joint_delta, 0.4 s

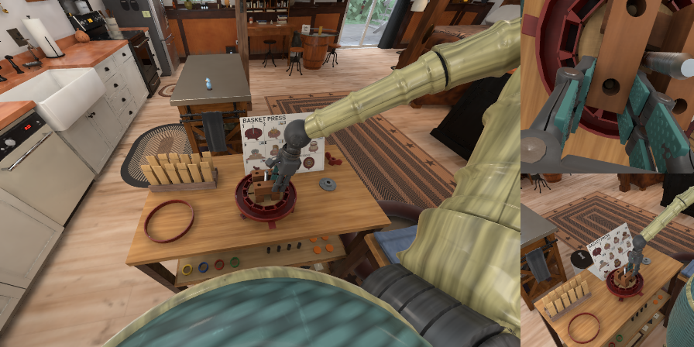R joints 144 50 21 132 -72 -42 -25, 546 -248 156, 4 20 -98, 98 -18 1, 33. Torso joints 675. Base. Camera 126 -27 704, 65 -23 -72, -33 -94 0

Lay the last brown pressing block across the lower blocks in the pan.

R501500499501499501501512 B500500500
